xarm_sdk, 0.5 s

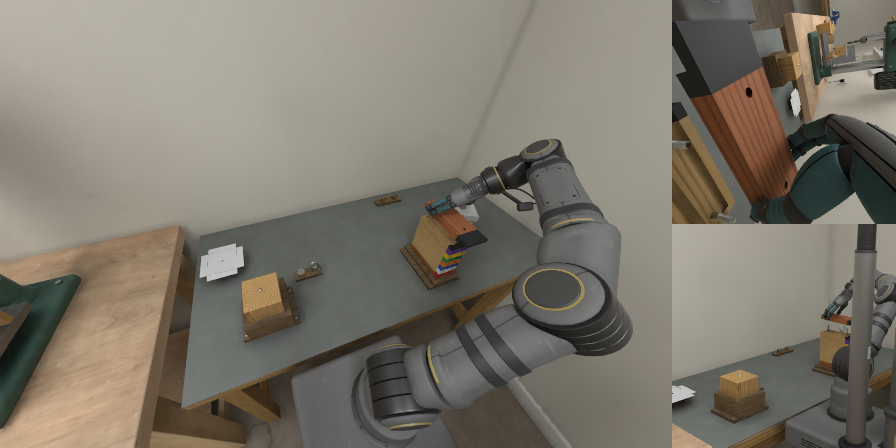R 353 -292 246, 52 0 -85, 1 100 0, 52, tips 12 9 104, 17 73 105, 4 73 105. Base. Camera 16 130 631, 68 -24 -69, -34 -94 0
arm.set_servo_cartesian([352.7, -291.8, 246.2, 179.7, 31.4, 179.3])
arm.set_gripper_position(547)
arm.move_thumb(11.6, 8.5, 104.5)
arm.move_index(17.5, 72.6, 105.2)
arm.move_middle(3.9, 73.3, 105.1)
base.move(0.0, 0.0, 0.0)

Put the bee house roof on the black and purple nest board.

arm.set_servo_cartesian([374.8, -317.5, 236.7, 179.5, 29.5, 178.8])
arm.set_gripper_position(391)
arm.move_thumb(13.7, 41.4, 96.5)
arm.move_index(16.9, 50.6, 102.2)
arm.move_middle(3.4, 60.2, 103.2)
base.move(-0.1, 0.0, 0.0)
